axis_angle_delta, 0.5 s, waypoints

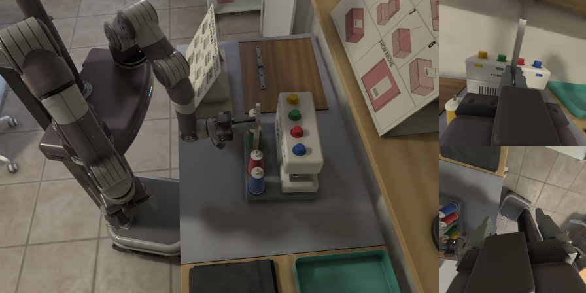R 247 -364 372, 0 0 -100, -77 -64 -1, 94. L 500 54 260, 97 17 18, 17 -99 -1, 11. Base. Camera 569 -677 1226, -14 53 -83, 98 18 -5

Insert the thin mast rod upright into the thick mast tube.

right position: 0.0 0.1 0.0
left position: -0.1 0.0 0.0; rotation: -0.97 0.17 -0.15 0.4; gripper: 3.9
base: 0.0 0.0 0.0
